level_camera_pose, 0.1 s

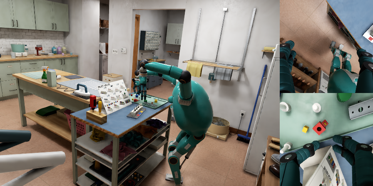R 6 657 2129, 0 100 -3, 65 -2 -76, 26, tips 0 -22 145, 12 21 146, -12 21 146. L 45 441 1386, 0 100 1, -18 -1 98, 126, tips 0 75 145, 12 -74 147, -12 -74 147. Base. Camera 1597, 2 29 96, 100 -7 0
R502664782500600497565498424026t500500500i500500500m500500500 L511610597500600501482499598126t500500500i500500500m500500500 B500500500

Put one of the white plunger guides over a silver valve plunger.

R500664798500600499556499417026m500500499
